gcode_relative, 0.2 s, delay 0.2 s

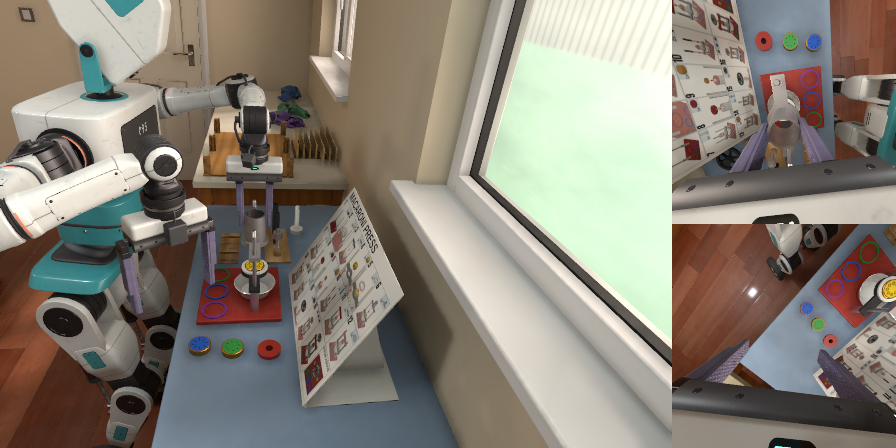R 340 -390 267, 0 0 -100, 73 69 0, 128. L 431 -69 244, 0 0 -100, -99 -17 0, 54. Base. Camera 596 -1013 786, 4 87 -49, 100 1 9

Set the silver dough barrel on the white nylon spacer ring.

T2 G91 G1 X-0.6 Y0.2 Z-23.5 A0.0 B0.0 C0.0 S43.6
